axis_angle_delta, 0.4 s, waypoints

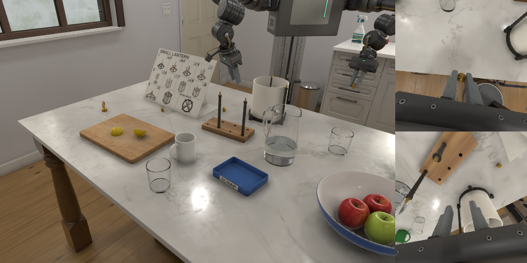R 566 -471 239, -11 33 -94, -95 -30 1, 34. L 527 92 185, 30 -38 -88, -78 -62 0, 16. Base. Camera 1717 -705 622, -87 5 -48, 6 100 0

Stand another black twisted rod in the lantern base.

right position: 3.1 -5.0 -0.2; rotation: -0.01 0.00 -1.00 31.6
left position: 0.0 0.0 0.0; gripper: 0.0
